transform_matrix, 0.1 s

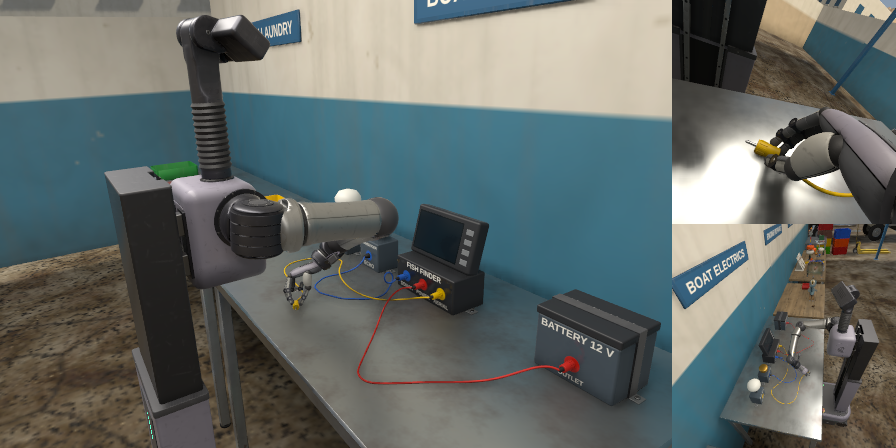R 257 112 835, -33 -26 -91, -79 61 11, 8, tips 13 29 105, 20 50 105, 5 50 106, -8 34 53. Base. Camera -225 -964 1433, 47 82 -31, 86 -51 -5
matrix: -0.522 -0.786 -0.330 0.257 -0.751 0.608 -0.259 0.112 0.404 0.113 -0.908 0.835; gripper: 0.008; thumb: 0.013 0.029 0.105; index: 0.020 0.050 0.105; middle: 0.005 0.050 0.106; ring: -0.008 0.034 0.053
base: 0.000 0.000 0.000

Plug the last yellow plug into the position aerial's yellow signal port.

matrix: -0.517 -0.799 -0.308 0.263 -0.767 0.592 -0.247 0.106 0.380 0.109 -0.919 0.841; gripper: 0.000; thumb: 0.015 0.051 0.096; index: 0.018 0.039 0.101; middle: 0.004 0.038 0.100; ring: -0.008 0.034 0.051
